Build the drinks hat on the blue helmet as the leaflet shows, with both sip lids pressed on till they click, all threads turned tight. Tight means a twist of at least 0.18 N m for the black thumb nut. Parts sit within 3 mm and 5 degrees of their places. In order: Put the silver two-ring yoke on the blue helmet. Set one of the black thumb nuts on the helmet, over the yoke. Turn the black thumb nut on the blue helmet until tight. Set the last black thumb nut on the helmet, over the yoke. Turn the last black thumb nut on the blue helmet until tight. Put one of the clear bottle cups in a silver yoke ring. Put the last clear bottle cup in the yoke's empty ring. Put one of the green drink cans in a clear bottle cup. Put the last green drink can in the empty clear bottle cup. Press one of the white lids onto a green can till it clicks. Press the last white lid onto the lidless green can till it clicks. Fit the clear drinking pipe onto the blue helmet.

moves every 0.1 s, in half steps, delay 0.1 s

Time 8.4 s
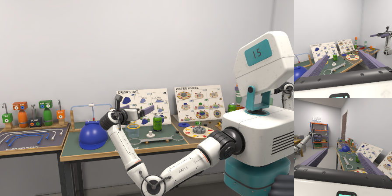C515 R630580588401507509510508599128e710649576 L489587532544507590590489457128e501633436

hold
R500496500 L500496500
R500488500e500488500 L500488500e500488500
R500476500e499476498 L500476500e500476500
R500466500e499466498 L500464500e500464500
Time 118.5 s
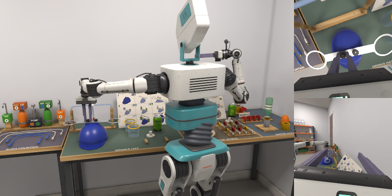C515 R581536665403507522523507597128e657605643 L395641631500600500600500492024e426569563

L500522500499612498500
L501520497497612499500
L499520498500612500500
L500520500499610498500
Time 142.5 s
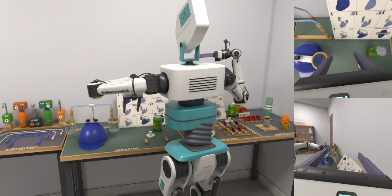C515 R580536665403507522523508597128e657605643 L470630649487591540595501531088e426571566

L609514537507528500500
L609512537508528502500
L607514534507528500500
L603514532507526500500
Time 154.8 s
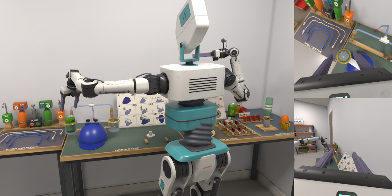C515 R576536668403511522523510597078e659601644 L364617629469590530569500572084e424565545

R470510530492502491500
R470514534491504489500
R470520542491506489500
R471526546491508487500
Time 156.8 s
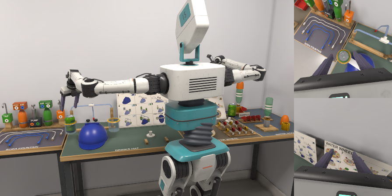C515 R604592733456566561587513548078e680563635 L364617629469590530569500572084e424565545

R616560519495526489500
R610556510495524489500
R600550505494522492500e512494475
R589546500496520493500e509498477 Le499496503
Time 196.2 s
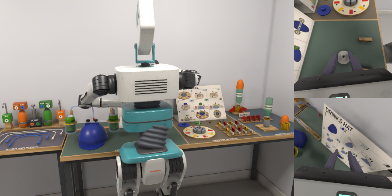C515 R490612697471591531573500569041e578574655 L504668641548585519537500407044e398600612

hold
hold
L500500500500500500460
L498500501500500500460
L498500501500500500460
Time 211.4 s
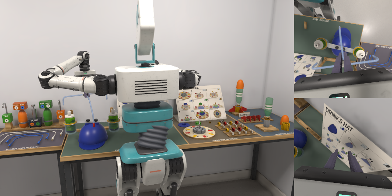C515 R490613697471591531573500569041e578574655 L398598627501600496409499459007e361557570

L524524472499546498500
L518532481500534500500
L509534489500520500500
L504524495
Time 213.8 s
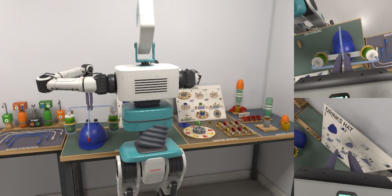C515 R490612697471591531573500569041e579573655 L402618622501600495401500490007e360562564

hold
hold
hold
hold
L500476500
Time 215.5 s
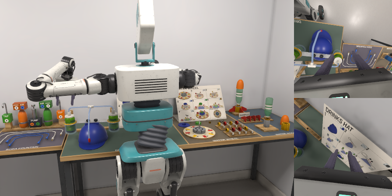C515 R490613697471591530573500569041e579573655 L367601596477597512413485453074e368562519

L418498439506476520500e550498431
L435498450506480516500e539500450
L454500463503484512500e527502468
L475500481e514504486
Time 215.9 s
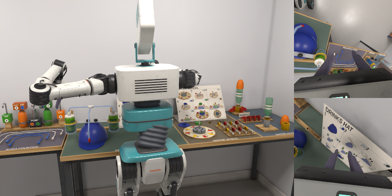C515 R490613697471591531573500569041e579573655 L350601583463592512425478437074e379561503

hold
hold
hold
hold
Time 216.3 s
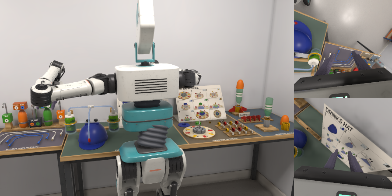C515 R490612697471591531573500569041e579573655 L347601581460591511429476434074e381562502

hold
hold
hold
hold
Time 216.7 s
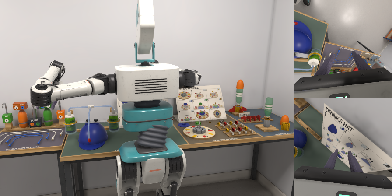C515 R490612697471591531573500569041e579573655 L347601581459591511428476434074e381562502

hold
hold
hold
hold
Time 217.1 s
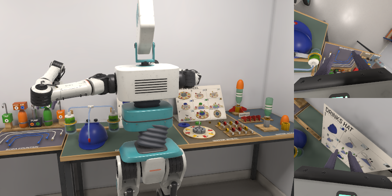C515 R490612697471591531573500569041e579573655 L347601581459591511428476434074e381562502

done
